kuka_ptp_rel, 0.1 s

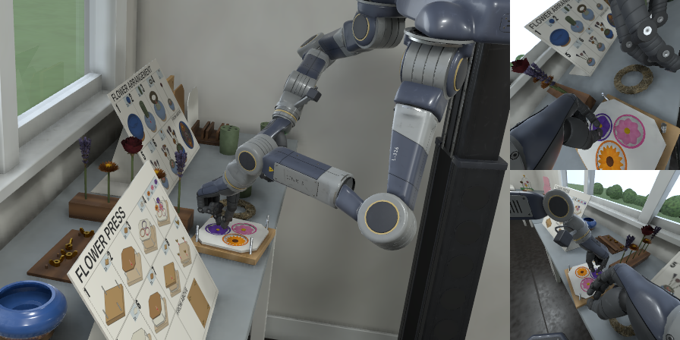R joints 67 63 -124 126 31 -39 66, 323 -36 136, -18 43 -88, 92 39 0, 3, tips 15 38 124, 24 56 125, 6 55 125, -10 40 66, -22 39 60. L joints 52 32 -88 95 42 -59 -10, 442 45 51, -5 -5 -100, -67 75 -1, 0, tips 15 -38 124, 16 -55 125, 6 -43 74, -10 -40 66, -22 -39 60. Torso joints 648. Base. Camera 534 1426 730, -10 -92 -37, -99 8 9

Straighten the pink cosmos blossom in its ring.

R: GRIP(2.2)
L: PTP_REL {A1 3.68, A2 -2.22, A3 -2.13, A4 1.60, A5 -0.93, A6 -0.72, A7 1.19}
